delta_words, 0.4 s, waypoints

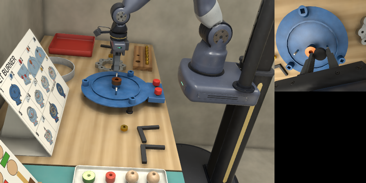R -27 565 1144, 0 100 0, -19 0 98, 34. Base. Camera 701, 6 51 86, 99 -11 0

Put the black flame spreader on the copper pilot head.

R right 9 down 10 near 33 ccw 4 close 34 B500500500
